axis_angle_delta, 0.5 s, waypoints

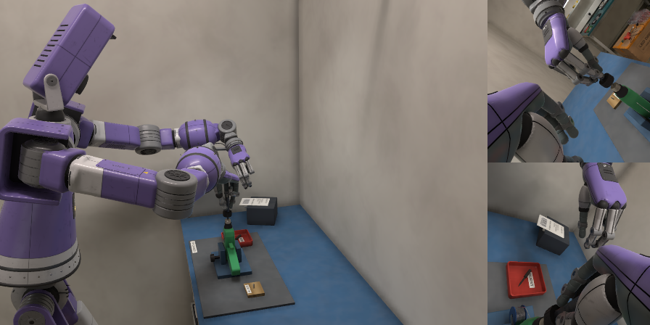R 490 37 216, 6 0 -100, 70 71 4, 5, tips 15 35 124, 23 56 125, 6 56 125, -10 43 57. L 588 153 235, 28 -32 -91, 18 94 -28, 23, tips 15 -28 124, 23 -66 126, 7 -66 125, -10 -40 66. Base. Camera 208 -1286 771, 24 93 -29, 96 -26 -4

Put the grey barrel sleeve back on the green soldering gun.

right position: 0.0 0.0 -2.2; rotation: 0.47 -0.85 -0.22 0.1; gripper: 0.0; thumb: 0.0 0.2 0.0; index: 0.0 -0.1 0.0; middle: -0.1 -0.1 0.0; ring: 0.0 0.0 0.0
left position: 0.0 0.0 0.0; gripper: 2.3; thumb: 0.0 0.1 0.0; index: 0.0 0.0 0.0; middle: 0.0 0.0 0.0; ring: 0.0 0.0 0.0
